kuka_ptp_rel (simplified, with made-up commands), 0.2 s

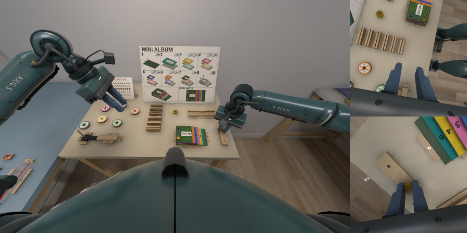R joints 71 53 -87 110 -104 82 -93, 417 -227 827, 0 0 -100, 49 87 0, 15. L joints 59 55 -42 115 -82 96 -35, 405 191 1002, 0 -43 -90, -100 0 0, 26. Torso joints 369. Base. Head 0 50. Camera 106 0 1293, 64 0 -76, 0 -100 0

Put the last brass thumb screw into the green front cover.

R: PTP_REL {A1 2.54, A2 -0.67, A3 1.69, A4 1.44, A5 2.56, A6 3.38, A7 1.52}
R: GRIP(9.4)
L: PTP_REL {A1 0.02, A2 -0.02, A3 -0.01, A4 -0.07, A5 0.00, A6 0.02, A7 -0.03}
